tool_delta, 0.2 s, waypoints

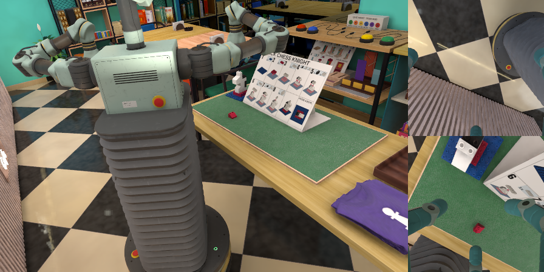R 125 461 1446, 1 100 2, 64 1 -77, 77, tips 0 -47 147, 40 23 147, -41 23 146. L -555 449 1329, 0 100 0, 100 0 0, 142, tips 0 82 147, 71 -41 147, -71 -41 147. Base. Camera 702, -5 52 85, 100 10 0

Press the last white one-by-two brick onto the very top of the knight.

done
